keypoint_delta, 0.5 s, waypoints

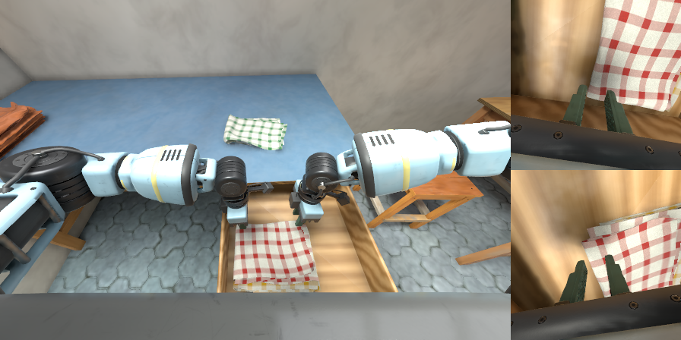R 134 515 216, -8 99 -10, 4 -10 -99, 28. L -39 515 207, 7 99 -9, 5 -9 -99, 28. Base. Head 0 52. Camera 1251, 0 78 62, 100 0 0

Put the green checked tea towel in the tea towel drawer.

R497427488499494535500506526 L497427488499508526498495535 B500500500 E499499
